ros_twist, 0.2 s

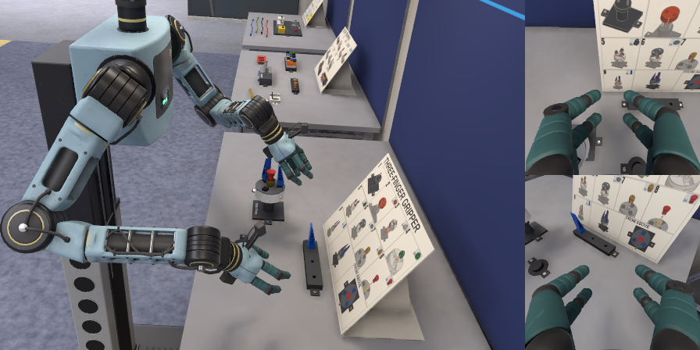R 389 -275 138, 62 46 -64, 60 -80 0, 60, tips 19 -38 131, 19 38 131, -19 38 131, -19 -38 131. L 476 54 206, 63 0 -78, 0 -100 0, 29, tips 18 22 131, 19 -23 131, -19 -23 131, -19 23 131. Base. Camera 341 -1059 837, 2 87 -50, 100 1 6

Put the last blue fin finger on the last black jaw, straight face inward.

right_twist: {linear: {x: 0.000, y: -0.002, z: -0.001}, angular: {x: 0.00, y: 0.00, z: 0.00}}
right_gripper: {position: 0.060}
right_thumb: {thumb_x: 0.000, thumb_y: 0.000, thumb_z: 0.000}
right_index: {index_x: 0.000, index_y: 0.000, index_z: 0.000}
right_middle: {middle_x: 0.000, middle_y: 0.000, middle_z: 0.000}
right_ring: {ring_x: 0.000, ring_y: 0.000, ring_z: 0.000}
left_twist: {linear: {x: 0.096, y: -0.183, z: -0.095}, angular: {x: -0.01, y: 0.15, z: 0.00}}
left_gripper: {position: 0.028}
left_thumb: {thumb_x: 0.000, thumb_y: 0.000, thumb_z: 0.000}
left_index: {index_x: 0.000, index_y: 0.006, index_z: 0.001}
left_middle: {middle_x: 0.000, middle_y: 0.000, middle_z: 0.000}
left_ring: {ring_x: 0.000, ring_y: 0.000, ring_z: 0.000}
cmd_vel: {linear: {x: 0.000, y: 0.000}, angular: {z: 0.00}}
